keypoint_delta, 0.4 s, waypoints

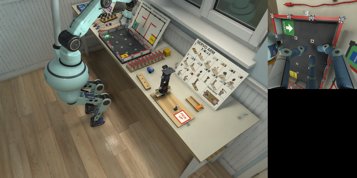R -75 881 1560, -31 94 -12, 94 32 9, 32, tips 0 -24 147, 21 12 146, -21 12 146. Base. Camera 1734, 1 75 66, 100 -2 0

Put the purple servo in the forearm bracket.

R400514614550523505548501534 B500500500
